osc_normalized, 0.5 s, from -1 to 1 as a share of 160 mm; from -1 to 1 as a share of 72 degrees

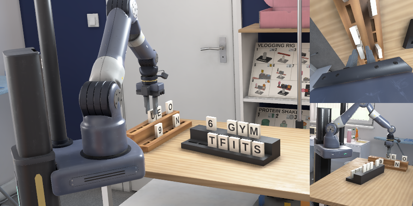R 371 422 911, -1 0 -100, 61 -79 0, 26. Base. Camera -296 -1511 1472, 32 91 -25, 93 -35 -7

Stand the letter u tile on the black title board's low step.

[0.000, -0.002, -0.041, 0.000, 0.000, 0.000, 1.00, 0.000, 0.000, 0.000]
